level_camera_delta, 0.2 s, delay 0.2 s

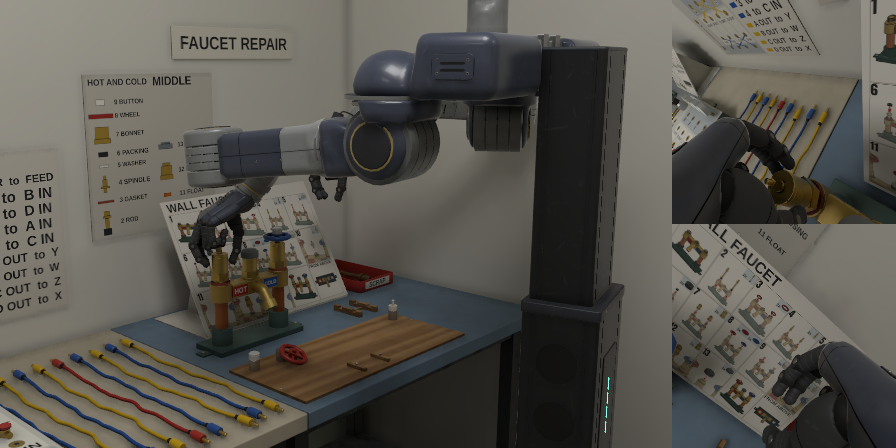R -14 288 1709, 0 100 0, -78 0 62, 28, tips 15 25 124, 23 68 125, 6 68 125, -10 40 66, -21 39 59. L -226 376 1490, 0 100 1, 97 0 24, 36, tips 15 -21 125, 23 -72 126, 7 -73 125, -10 -40 66, -21 -39 59. Base. Camera 1380, 0 20 98, 100 0 0

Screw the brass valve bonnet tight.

R500500500t500500500i500500500r500500499l500500499 L501501499499413499499t500500500m500500500r500500500l499500500 B500500500
